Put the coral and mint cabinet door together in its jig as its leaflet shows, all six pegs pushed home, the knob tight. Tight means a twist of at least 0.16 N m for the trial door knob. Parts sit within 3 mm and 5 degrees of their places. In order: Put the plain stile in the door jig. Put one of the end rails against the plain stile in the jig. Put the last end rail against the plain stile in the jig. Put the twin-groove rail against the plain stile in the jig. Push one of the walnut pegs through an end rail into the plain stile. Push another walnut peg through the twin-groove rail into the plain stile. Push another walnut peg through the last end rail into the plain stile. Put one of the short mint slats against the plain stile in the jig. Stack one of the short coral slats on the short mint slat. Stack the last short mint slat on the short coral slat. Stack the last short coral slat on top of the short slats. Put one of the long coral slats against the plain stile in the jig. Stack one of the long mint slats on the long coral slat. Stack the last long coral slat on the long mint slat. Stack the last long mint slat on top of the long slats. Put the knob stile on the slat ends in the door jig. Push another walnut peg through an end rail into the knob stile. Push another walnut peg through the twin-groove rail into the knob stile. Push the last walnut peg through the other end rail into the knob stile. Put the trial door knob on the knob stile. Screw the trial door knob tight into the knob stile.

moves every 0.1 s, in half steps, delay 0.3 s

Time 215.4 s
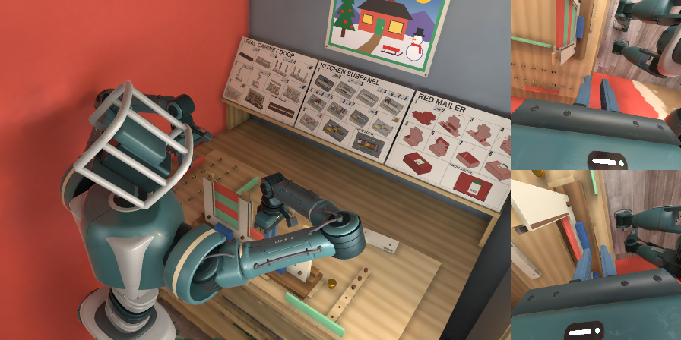C537 R520736465500600501436501423018e553663401 L451700506499600501438500422018e388665542

B486487501
B494495500
hold
hold
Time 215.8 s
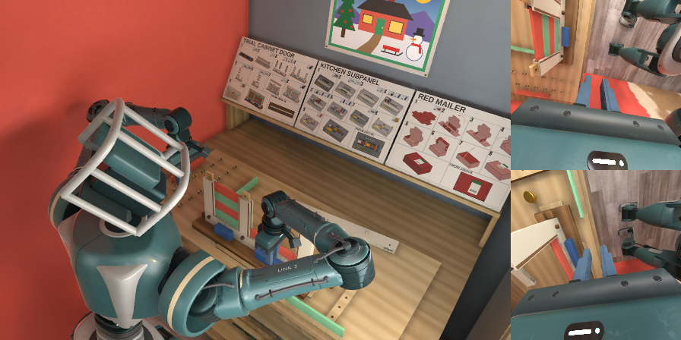C537 R520736452500600501437501423018e554663387 L451700493499600501438500421018e389664528

hold
hold
R521522492500500500508
R540544485
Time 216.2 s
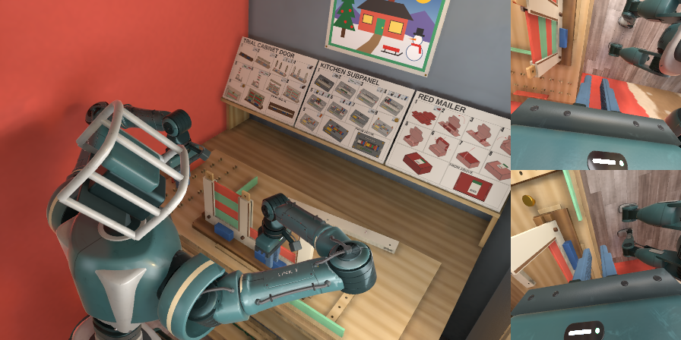C537 R520736452500600501437501423018e554663387 L451701493499600500438500421018e389664528

R554558479
R559562476500498500500
R559564476
R559564478e507542464
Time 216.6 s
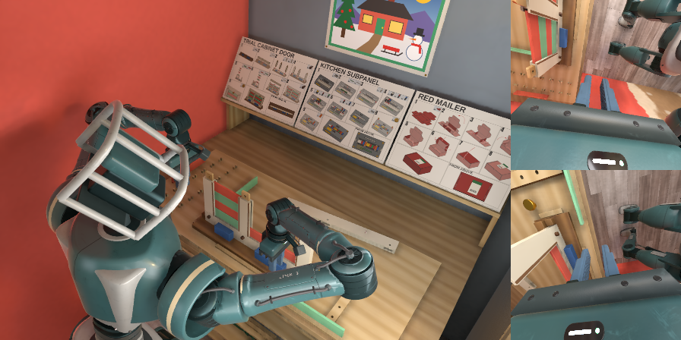C537 R526743450500600501436501423026e555668382 L451700493499600500438500421018e389665528

R561564479500500500500e505544468
R559562478e503536478
R554556479500498500500e501528482
R545548482e500534479
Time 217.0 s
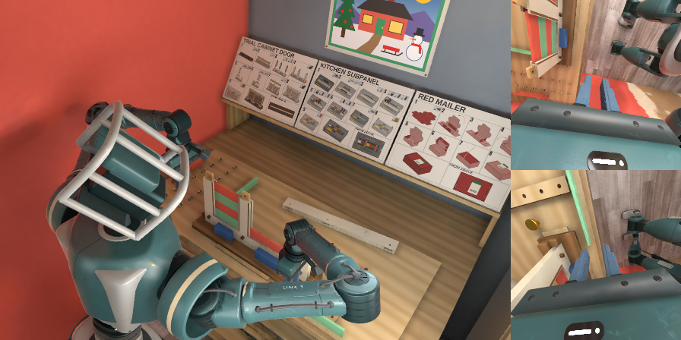C537 R539757444500600500437500422026e557677375 L451701493499600500438500421018e389665528

R526526491e500526487
R509508498
R502498501
hold
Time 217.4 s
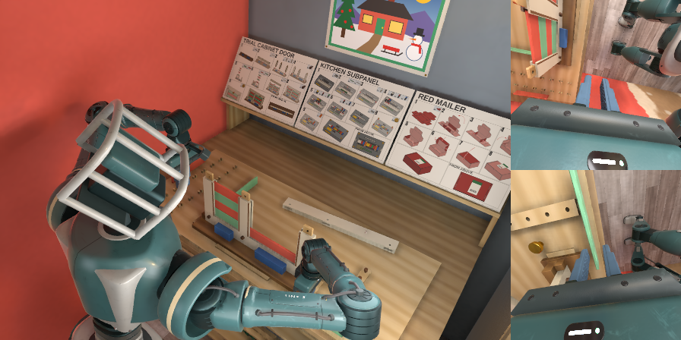C537 R550768440500600500438500422026e557684371 L451701493499600500438500421018e389665528

hold
hold
R499500502
R499500504
hold
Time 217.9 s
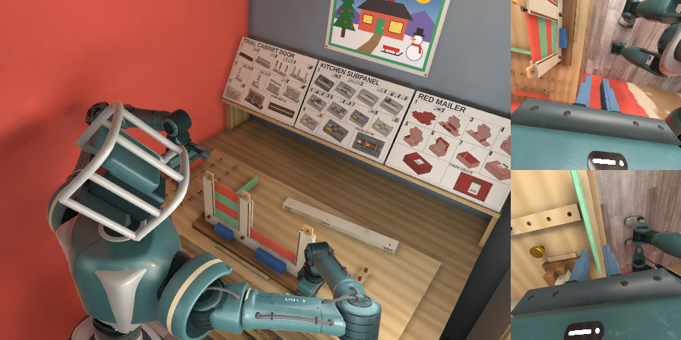C537 R550768440500600500438500422026e557684371 L451700493499600500438500421018e389665528

hold
hold
R506518502500502500500
R509536505501504498500
R509540505
